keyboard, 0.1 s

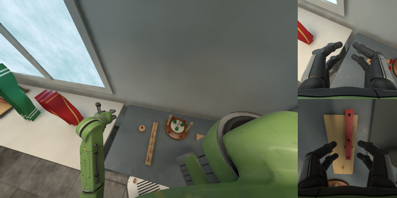R 610 768 162, 2 100 2, -26 2 -96, 52, tips 18 -34 147, 18 34 147, -18 34 147, -18 -34 147. L -258 543 321, -15 71 69, 98 0 22, 24, tips 19 20 147, 18 -20 147, -18 -20 146, -18 20 146. Base. Camera 873, 0 78 63, 100 0 0

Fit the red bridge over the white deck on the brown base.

R> f5 s1
